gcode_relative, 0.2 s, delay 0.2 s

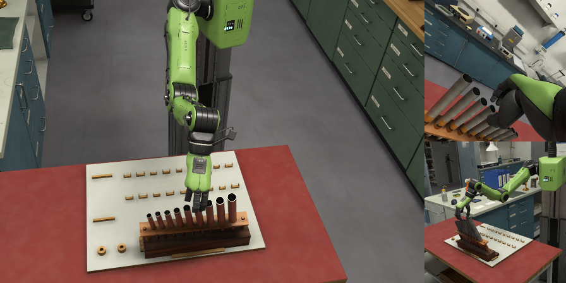R 687 -387 1184, -4 -8 -100, 89 -45 0, 28, tips 15 25 125, 24 68 126, 7 69 126, -10 40 66. Base. Camera 1409 -763 2167, -64 36 -68, 43 90 6

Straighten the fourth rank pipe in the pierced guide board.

G91 G1 X-0.1 Y-0.5 Z-5.5 A0.0 B0.0 C0.0 S28.1
